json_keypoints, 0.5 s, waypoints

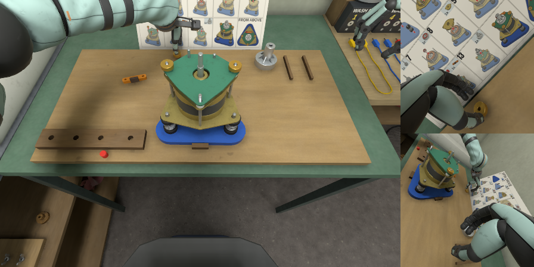R 495 -304 1024, 0 1 -100, 59 81 0, 29, tips 12 18 105, 20 60 105, 6 60 105. L 730 71 856, 0 1 -100, -100 1 0, 33, tips 13 -16 104, 20 -62 105, 5 -62 105. Base. Head 0 46. Camera 203 -1 1239, 49 0 -87, 0 -100 0
{"right": {"points": [495.4, -304.2, 1143.7, 481.1, -323.5, 1023.5, 509.9, -283.5, 1023.8], "thumb": [12.2, 18.2, 104.8], "index": [19.9, 59.8, 105.1], "middle": [5.7, 60.2, 105.3]}, "left": {"points": [729.8, 70.8, 975.5, 703.2, 71.7, 855.5, 756.5, 71.2, 855.6], "thumb": [12.8, -16.4, 104.5], "index": [20.4, -62.5, 105.2], "middle": [5.3, -62.0, 105.0]}, "base": [0.0, 0.0, 0.000], "head": [0.000, 0.799]}

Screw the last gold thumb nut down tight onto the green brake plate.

{"right": {"points": [495.3, -304.4, 1143.6, 481.0, -323.6, 1023.5, 509.8, -283.7, 1023.8], "thumb": [12.3, 18.1, 104.8], "middle": [4.9, 59.9, 105.2]}, "left": {"points": [730.6, 73.6, 950.8, 703.8, 73.6, 830.8, 757.2, 73.1, 830.7], "thumb": [12.9, -16.2, 104.5]}}
